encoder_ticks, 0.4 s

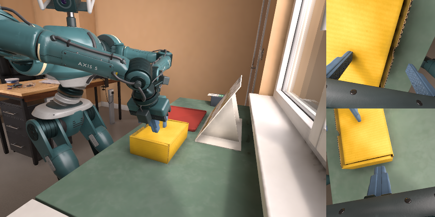R joints 101 41 -115 81 130 -59 -66, 533 -161 147, -2 51 -86, 100 1 -2, 0. L joints 85 19 -98 97 83 -81 -11, 428 21 82, 2 0 -100, -100 1 -2, 110. Torso joints 353. Base. Camera 765 -640 380, -38 87 -30, 91 41 3
3194,2519,740,2966,3532,1372,1294,0,3011,2259,936,3150,2988,1127,1923,110,353,0,0,2048

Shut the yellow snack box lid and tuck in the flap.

3195,2519,740,2969,3529,1376,1298,0,3034,2268,960,3165,3023,1097,1922,70,353,0,0,2048
